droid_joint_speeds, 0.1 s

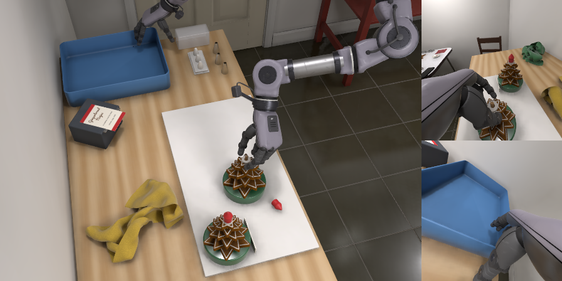R joints 34 -19 44 152 44 -160, 621 41 52, 0 0 -100, 100 0 0, 96, tips 15 -12 123, 26 105 124, 5 106 125, -16 106 122, -40 102 103. L joints -18 47 96 4 -76 137, 366 644 139, 43 10 -89, 38 -92 7, 18, tips 15 -23 125, 22 -69 126, 5 -44 74, -11 -40 66, -27 -38 59. Torso joints 717. Base. Camera 486 1317 1062, -3 -62 -78, -100 5 -1

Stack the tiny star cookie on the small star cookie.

[0.00, 0.00, 0.00, 0.00, 0.00, 0.00, 0.00, 0.000, 0.000, 0.000, 0.000, 0.000, 0.000, 0.000, 0.000, 0.000, 0.000, 0.000, 0.000, 0.000, 0.000, 0.000, -0.02, 0.05, 0.04, 0.05, -0.03, 0.03, 0.87, 0.000, -0.057, -0.010, -0.013, 0.066, -0.010, 0.000, 0.011, -0.005, 0.003, -0.002, -0.018, 0.000, 0.000, 0.000, -0.001, 0.000, 0.000, 0.00]
